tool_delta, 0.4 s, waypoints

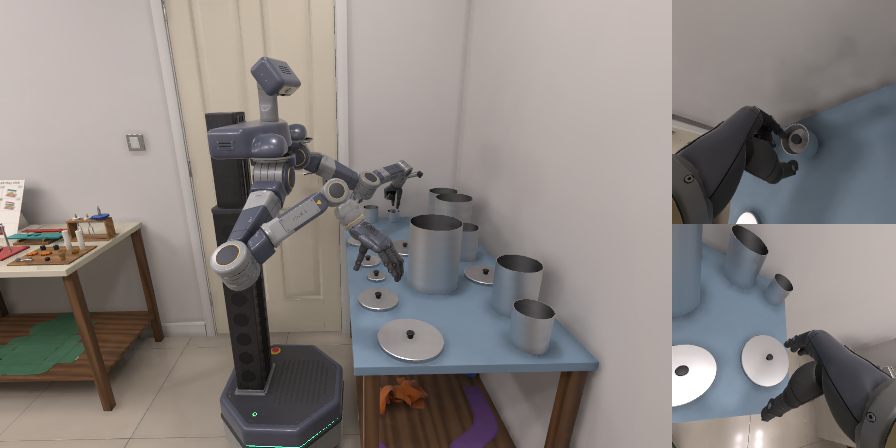R 100 434 859, 0 100 0, 92 0 -40, 96, tips 15 -12 123, 21 106 124, 4 106 125, -13 107 122, -28 104 102. L 292 521 1769, 0 100 0, 24 0 -97, 24, tips 15 -20 124, 15 -74 126, 7 -44 73, -10 -40 66, -21 -39 59. Base. Camera 1378, -1 33 94, 100 3 0

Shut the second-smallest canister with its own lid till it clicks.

R500500500500500500500t500500500 L484594500500500550501t500500500i500500500m500500500r500500500l500500500 B500500500
